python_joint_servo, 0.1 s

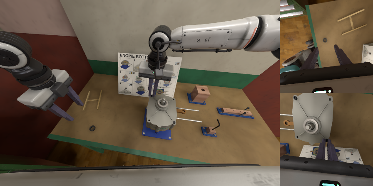R joints 105 23 -105 97 -77 80 85, 448 -70 176, 0 0 -100, 24 97 0, 8. L joints 114 67 -107 129 100 -88 -40, 345 271 196, 0 0 -100, 98 -17 0, 62. Torso joints 386. Base. Camera 146 -2 550, 63 -1 -77, -2 -100 0
right.servo_j([1.832, 0.401, -1.824, 1.691, -1.342, 1.399, 1.485])
right.gripper.move(0.008)
left.servo_j([1.985, 1.176, -1.873, 2.245, 1.747, -1.539, -0.703])
left.gripper.move(0.062)
torso.move(0.386)
base.move(0.000, 0.000, 0.000)

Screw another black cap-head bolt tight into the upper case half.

right.servo_j([1.831, 0.401, -1.826, 1.691, -1.343, 1.398, 1.490])
right.gripper.move(0.023)
